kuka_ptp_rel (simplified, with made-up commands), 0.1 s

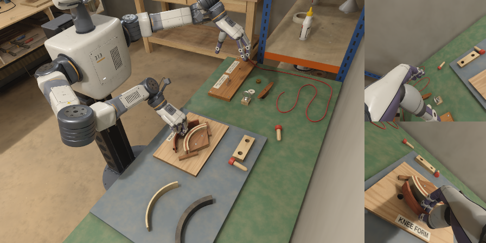R joints 96 27 -109 123 -135 81 -76, 486 -40 60, 6 0 -100, 100 1 6, 3, tips 15 38 125, 24 56 125, 6 55 126, -10 43 56, -22 42 51. L joints 90 46 -58 102 66 -98 47, 585 220 297, 0 0 -100, -100 0 0, 96, tips 15 12 123, 21 -106 124, 4 -106 125, -13 -107 122, -28 -104 102. Torso joints 696. Base. Camera 950 -604 831, -44 56 -70, 84 54 -10

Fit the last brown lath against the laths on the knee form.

R: PTP_REL {A1 -0.20, A2 -0.64, A3 -1.41, A4 1.29, A5 -4.79, A6 2.37, A7 2.34}
R: GRIP(8.3)
R: SET_thumb({thumb_x 0.0, thumb_y -2.6, thumb_z 0.2})
R: SET_index({index_x 0.1, index_y 2.3, index_z 0.0})
R: SET_middle({middle_x 0.1, middle_y 2.5, middle_z 0.2})
L: PTP_REL {A1 -0.02, A2 -0.02, A3 -0.02, A4 -0.08, A5 -0.02, A6 0.04, A7 -0.05}
